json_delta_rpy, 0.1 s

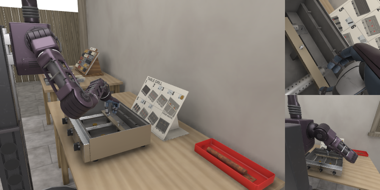R 373 -124 107, 0 0 -100, 92 40 0, 35, tips 12 16 105, 20 63 105, 5 63 105, -8 34 55, -18 33 50. Base. Camera 4 -1068 537, 49 82 -31, 86 -51 3

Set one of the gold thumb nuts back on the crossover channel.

{"arm": {"position": {"x": -3.9, "y": -2.8, "z": 0.2}, "rotation": {"roll": 0.0, "pitch": 0.1, "yaw": 3.9}, "grip": 0.44}}
